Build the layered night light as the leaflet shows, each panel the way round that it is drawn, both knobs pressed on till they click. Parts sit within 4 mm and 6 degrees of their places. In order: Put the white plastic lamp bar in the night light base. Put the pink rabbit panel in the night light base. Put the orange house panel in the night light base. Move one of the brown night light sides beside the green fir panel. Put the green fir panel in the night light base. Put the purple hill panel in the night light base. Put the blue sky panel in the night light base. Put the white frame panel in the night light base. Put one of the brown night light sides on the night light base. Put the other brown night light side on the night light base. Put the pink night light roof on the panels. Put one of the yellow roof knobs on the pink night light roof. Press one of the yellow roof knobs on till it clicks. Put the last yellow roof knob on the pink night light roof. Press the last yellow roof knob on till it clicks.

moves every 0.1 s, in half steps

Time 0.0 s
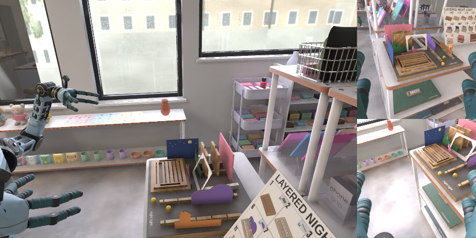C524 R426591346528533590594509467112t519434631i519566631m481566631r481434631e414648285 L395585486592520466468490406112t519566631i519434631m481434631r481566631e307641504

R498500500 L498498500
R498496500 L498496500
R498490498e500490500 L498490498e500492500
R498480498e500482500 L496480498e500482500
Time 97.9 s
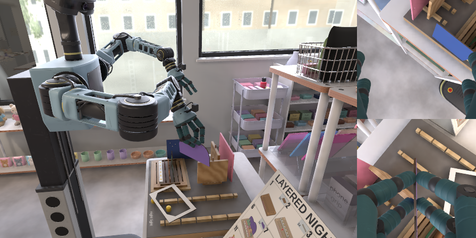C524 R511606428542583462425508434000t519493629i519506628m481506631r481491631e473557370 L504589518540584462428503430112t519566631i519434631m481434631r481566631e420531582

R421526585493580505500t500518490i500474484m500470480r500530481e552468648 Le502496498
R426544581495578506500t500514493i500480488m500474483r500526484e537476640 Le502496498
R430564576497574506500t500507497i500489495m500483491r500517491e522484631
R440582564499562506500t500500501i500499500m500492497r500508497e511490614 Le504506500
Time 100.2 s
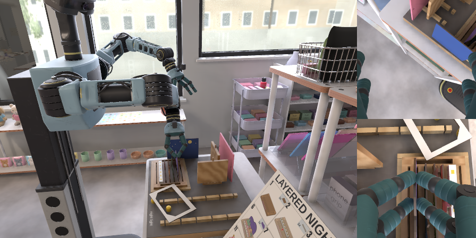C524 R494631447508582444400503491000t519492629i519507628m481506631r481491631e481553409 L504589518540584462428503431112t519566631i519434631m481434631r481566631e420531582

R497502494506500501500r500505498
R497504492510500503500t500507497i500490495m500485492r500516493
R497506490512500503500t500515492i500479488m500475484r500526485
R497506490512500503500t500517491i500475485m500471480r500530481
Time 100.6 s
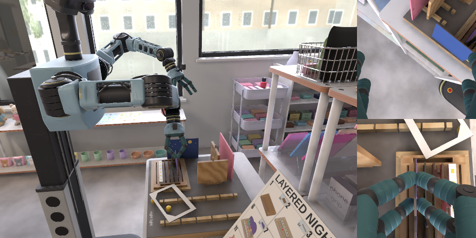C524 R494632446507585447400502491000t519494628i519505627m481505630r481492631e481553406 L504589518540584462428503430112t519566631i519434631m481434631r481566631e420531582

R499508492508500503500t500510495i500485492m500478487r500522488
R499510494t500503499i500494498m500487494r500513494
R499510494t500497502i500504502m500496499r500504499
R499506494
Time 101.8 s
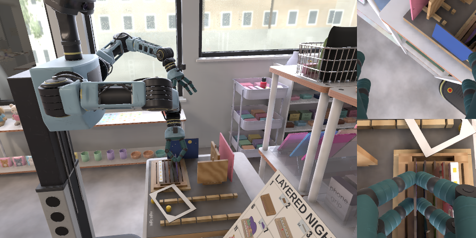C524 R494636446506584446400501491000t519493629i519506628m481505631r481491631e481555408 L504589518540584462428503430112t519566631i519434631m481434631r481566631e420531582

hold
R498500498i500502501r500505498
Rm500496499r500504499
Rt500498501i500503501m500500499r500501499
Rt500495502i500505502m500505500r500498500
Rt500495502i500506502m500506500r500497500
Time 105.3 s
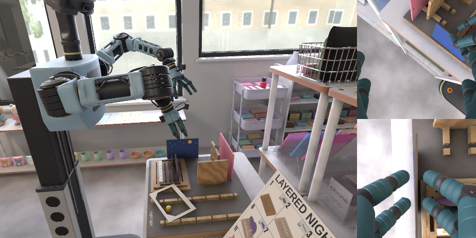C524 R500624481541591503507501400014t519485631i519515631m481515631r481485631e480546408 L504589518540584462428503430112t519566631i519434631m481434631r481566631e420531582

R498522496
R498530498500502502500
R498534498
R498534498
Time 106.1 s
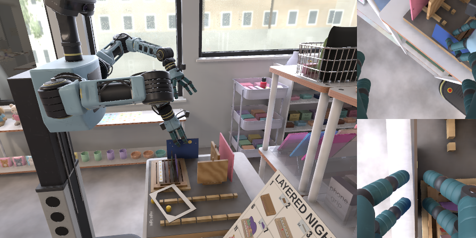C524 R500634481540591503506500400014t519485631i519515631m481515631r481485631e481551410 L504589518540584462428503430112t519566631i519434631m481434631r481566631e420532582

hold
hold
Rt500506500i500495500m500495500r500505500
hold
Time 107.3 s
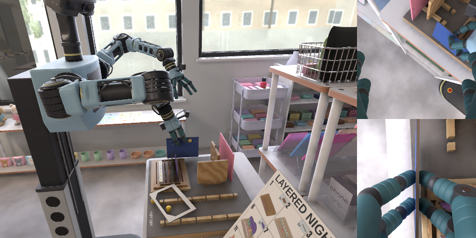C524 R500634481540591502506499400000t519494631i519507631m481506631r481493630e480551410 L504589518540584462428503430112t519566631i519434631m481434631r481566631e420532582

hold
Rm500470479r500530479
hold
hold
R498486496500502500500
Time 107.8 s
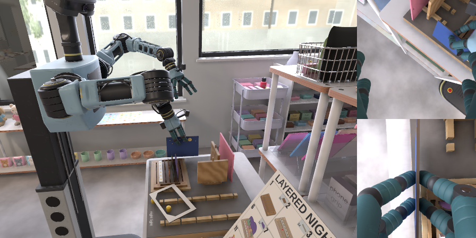C524 R500633481540592502506499400000t519495631i519507631m481506630r481494630e480550410 L504589518540584462428503430112t519566631i519434631m481434631r481566631e420532582

R499474494500506500500
R497458488500516500500
R496450482500526500500
R495440473500542500500
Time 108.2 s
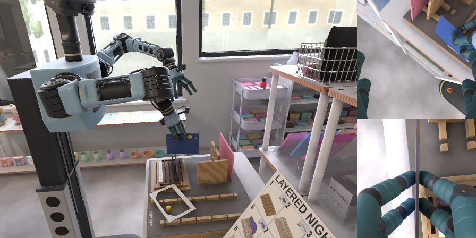C524 R500628480540592500501500400000t519495631i519507631m481506630r481494630e480547409 L504589518540584462428503430112t519566631i519434631m481434631r481566631e420532582

R495436463500558500500
R496438455498570500500
R497444451498576500500
R497454451498578502500
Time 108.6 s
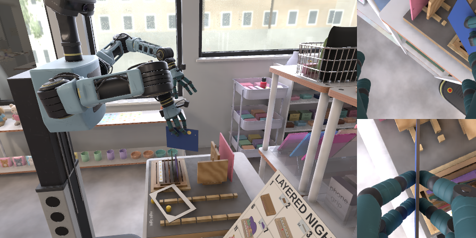C524 R499617473537592485464500407000t519495631i519507631m481506630r481494630e480543408 L504589518540584462428503430112t519566631i519434631m481434631r481566631e420532582

R499462452498580502500
R499472450498580502500
R499480448498580500500
R497492447498580500500t500521487
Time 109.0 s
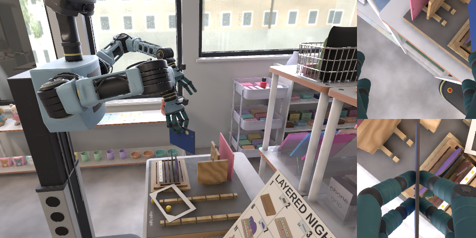C524 R499612465526592470427499432000t519495631i519507631m481506630r481494630e480542407 L504589518540584462428503430112t519566631i519434631m481434631r481566631e420532582

R499504448498578502500
R499522450498576502500
R499540452498570502500
R498564460498558500500
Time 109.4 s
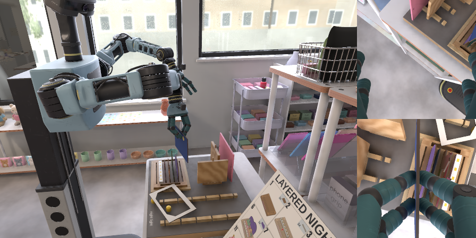C524 R499615456510592462405498469000t519495631i519507631m481506630r481494630e480545404 L504589518540584462428503430112t519566631i519434631m481434631r481566631e420532582

R499578468498542500500
R498576480500526500500
R497562490
R496538496
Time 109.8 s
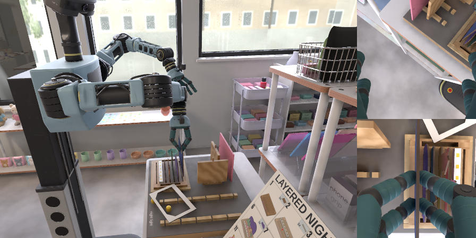C524 R499626453502591460401497488000t519495631i519507631m481506630r481494630e481552404 L504589518540584462428503430112t519566631i519434631m481434631r481566631e420532582

hold
hold
hold
hold
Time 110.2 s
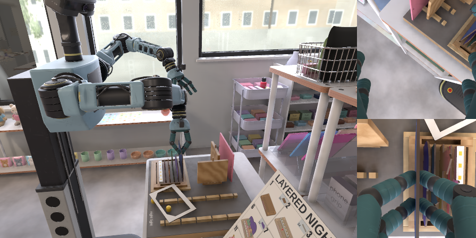C524 R498630453502592460401497489000t519495631i519507631m481506630r481494630e481553404 L504589518540584462428503430112t519566631i519434631m481434631r481566631e420532582

R499502492506500501500
R497504490512500503500
R497508490512500503500
R497510492
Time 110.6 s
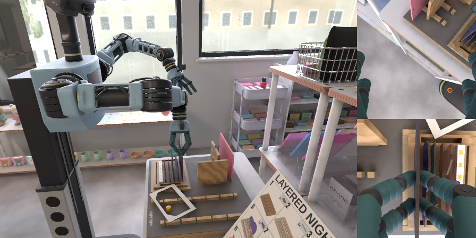C524 R498631452501593465401497488000t519495631i519507631m481506630r481494630e481554401 L504589518540584462428503430112t519566631i519434631m481434631r481566631e420532582

R499508492
R499506494
R498506498496500498500
R498508502492500497500
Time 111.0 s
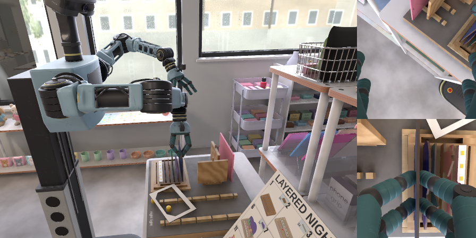C524 R498632451501593464401497488000t519495631i519507631m481506630r481494630e481554400 L504589518540584462428503430112t519566631i519434631m481434631r481566631e420532582

R497512506490500499500
R497514506492500499500
hold
Rt500520488i499467476
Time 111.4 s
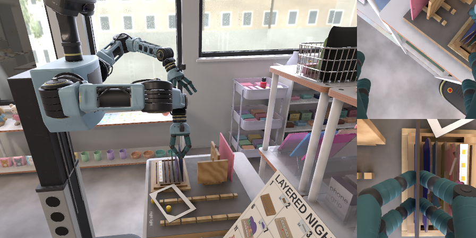C524 R498634452501592460401497489000t519495631i519507631m481506630r481494630e481556404 L504589518540584462428503430112t519566631i519434631m481434631r481566631e420532582

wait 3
R498500498t500511495i500482490m500483491r500516491
Rt499500500i500499500m500501500r500501500
Rt500498500i500502500m500502500r500498500
Rt500496500i500504500m500504500r500496500
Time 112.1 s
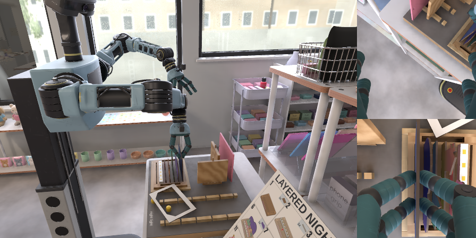C524 R498634452502592460401497489000t519493631i519509632m481508631r481492631e481556404 L504589518540584462428503430112t519566631i519434631m481434631r481566631e420532582

Rt500496499i500504499m500503499r500496499
Rm500503500
Rt500497500i500501500r500499500
Rr500499501
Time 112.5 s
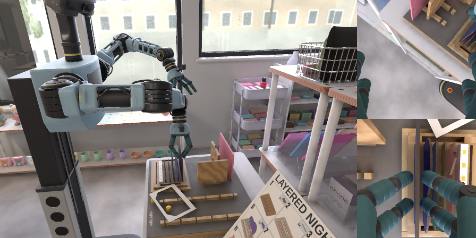C524 R498634452502592460401497489008t519489630i519513631m481511631r481488630e481556404 L504589518540584462428503430112t519566631i519434631m481434631r481566631e420532582

hold
Rm500501500
hold
Ri500501500
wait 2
R498488498
R498474498
R498458498
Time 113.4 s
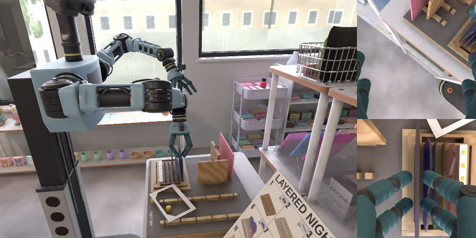C524 R498633452502592460401497489009t519488631i519513631m481513631r481488631e481555404 L504589518540584462428503430112t519566631i519434631m481434631r481566631e420532582

R498444496
R505430490507498495500
R514422481511496487500
R525426472520492480500e491444431
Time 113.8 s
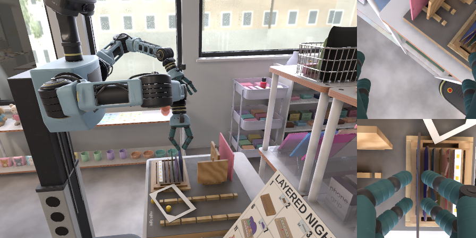C524 R499622451505593463401500487009t519488631i519513631m481513631r481488631e481549400 L504589518540584462428503431112t519566631i519434631m481434631r481566631e420532582

R532436463525488474500e486452416
R536450459529486471500
R538460457529486469500
R540470458529486469500
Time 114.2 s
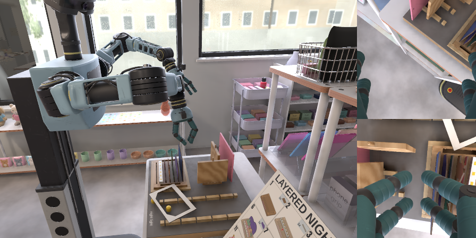C524 R506613446522595478403518482009t519488631i519513631m481513631r481488631e478542385 L504589518540584462428503431112t519566631i519434631m481434631r481566631e420531582

R540476458529486469500
R538482457531486469500
R538488457531486469500
R538496457531486467500
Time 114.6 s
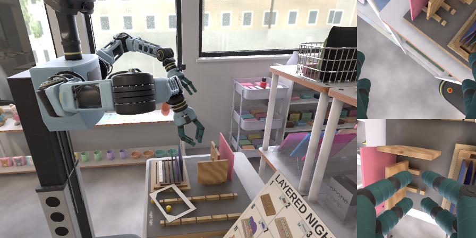C524 R513610439540592497410539479010t519488631i519513631m481513631r481488631e471543369 L504589518540584462428503431112t519566631i519434631m481434631r481566631e420531582

R536506459529486469500
R529516467523488474500
R520524476518492482500
R509520487
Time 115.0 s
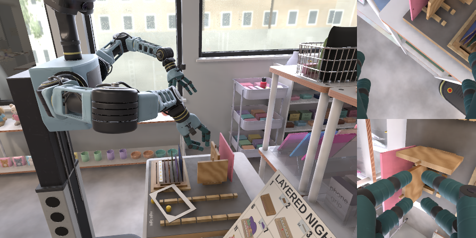C524 R519612434553584513419555480010t519488631i519513631m481513631r481488631e464547357 L504589518540584462428503431112t519566631i519434631m481434631r481566631e420531582

R505512494505498494500
hold
hold
hold
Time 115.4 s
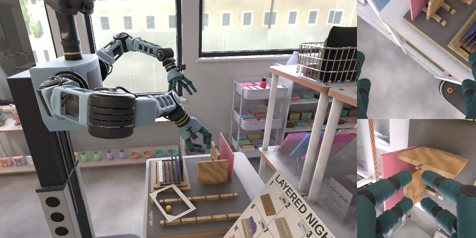C524 R520613433555582515420557480010t519488631i519513631m481513631r481488631e462549356 L504589518540584462428503430112t519566631i519434631m481434631r481566631e420531582

hold
R496490500e500488502 L498490500e504492498
R496476500e500472502 L498476500e504476498
R498456500e500456500 L498456500e504458498
R498440500e500444500 L496440500e502444498
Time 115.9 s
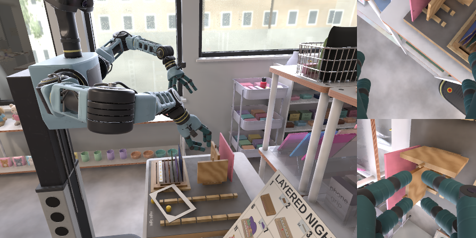C524 R520611433555582515420557480010t519488631i519513631m481513631r481488631e462545356 L504587518540584462428503430112t519566631i519434631m481434631r481566631e420528582

R498428498e498438500 L496428500e502438498
R496430498e498436500 L496430500e502438498
R496438500e500440500 L498438500e504440498
R498442500e502442502 L498442498e504440498
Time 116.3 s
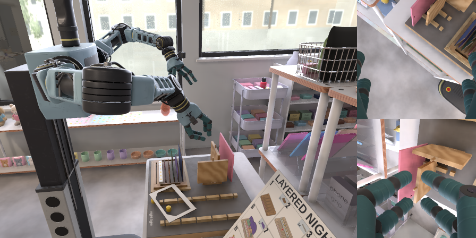C524 R520599433555582515420557480010t519488631i519513631m481513631r481488631e462535356 L504574518540584462428503430112t519566631i519434631m481434631r481566631e419518582

R498444500e502442502 L498444498e504440498
R498450500e502444502 L498450500e506442499
R498466500e502458502 L496464500e506454499
Re502476502 Le504474498
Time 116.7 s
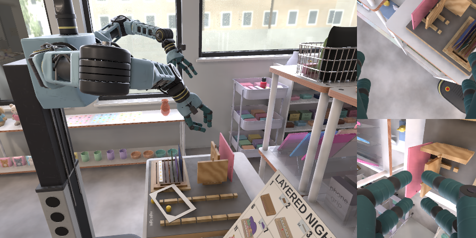C524 R520591433555582515420557480010t519488631i519513631m481513631r481488631e462526356 L504566518540584462428503431112t519566631i519434631m481434631r481566631e420509582

hold
R498496498
hold
hold
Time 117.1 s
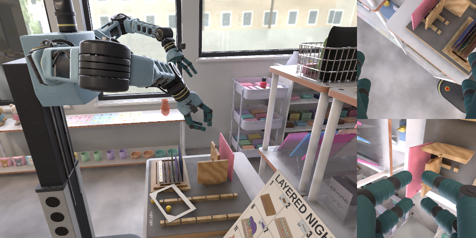C524 R520590433555582515420557480010t519488631i519513631m481513631r481488631e462525356 L504566518540584462428503430112t519566631i519434631m481434631r481566631e420508582

hold
Rt500499500r500499500
Rt500492503i500507503m500508503r500492503
Rt500475505i500524505m500525505r500475505
Rt500459503i500542503m500542503r500458503
Rt500457498i500545498m500545498r500455498
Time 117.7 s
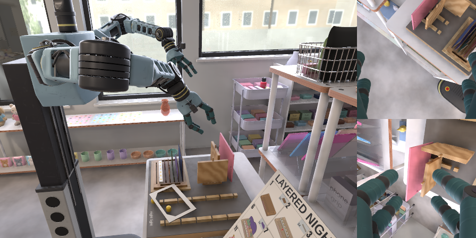C524 R520590433555582515420557480039t519471635i519526635m481526635r481474635e462525356 L504566518540584462428503430112t519566631i519434631m481434631r481566631e420508582

Rt500470495i500533495m500533495r500467495
hold
hold
hold
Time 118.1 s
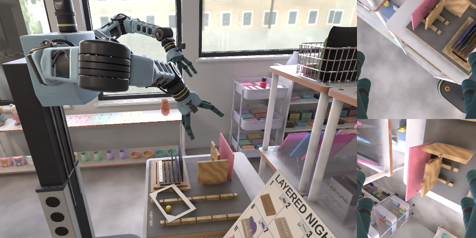C524 R520590433555582515420557480112t519434631i519565632m481565631r481435632e462525356 L504566518540584462428503430112t519566631i519434631m481434631r481566631e420508582

R490504495498496504500t500506500i500495500m500495500r500505500
R483510488495494510500t500512500i500488500m500488500r500511500
R476524480492490517500t500512500m500488500r500511500
R469540471490488523500t500511499i500490499m500489499r500510499
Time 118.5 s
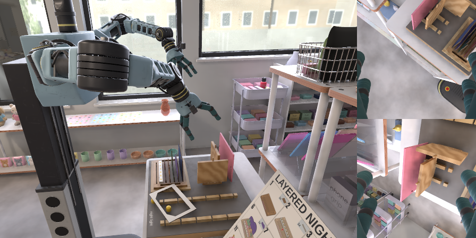C524 R518592432551585515418553477095t519445631i519556632m481556632r481443632e462525355 L504566518540584462428503430112t519566631i519434631m481434631r481566631e420508582

R461562464487484531500t500511499i500490499m500489499r500510499
R454580457484482537500t500512494i500490499m500489496r500511499
R450596455482480538500t500514487i500489492m500487489r500512492
R448610453484478541500t500516483i500487486m500482482r500514486e507522507
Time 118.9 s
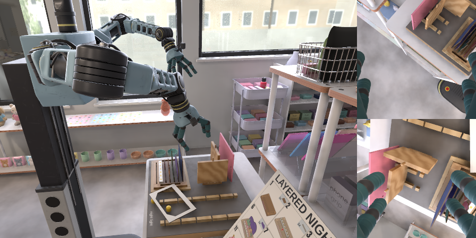C524 R511604425533594511413535465068t519460625i519544630m481542628r481456630e461528354 L504565518540584462428503430112t519566631i519434631m481434631r481566631e420508582

R448622455486478539500t500513486i500484483m500485484r500516483e515528515
R450630457488478539500t500509490i500487486m500489488r500513486
R456636460489482533500t500508495i500490490m500492493r500509490
R463640466491484529500t500507498i500491494m500492496r500508494
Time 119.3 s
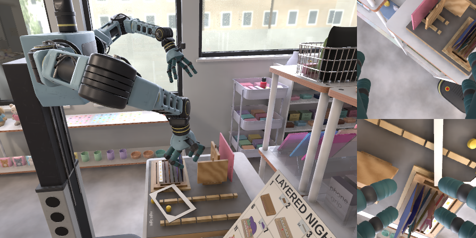C524 R503626418510599507413512452036t519475610i519528613m481526611r481473612e463533357 L504566518540584462428503430112t519566631i519434631m481434631r481566631e420508582

R470638473494488522500t500503499i500492497m500498498r500508497
R478628480496490516500t500503499i500498498m500497499r500502498
R483604486497494510500t500501500i500499499m500499500r500501499
R491578493t500503499i500497498m500496498r500503498
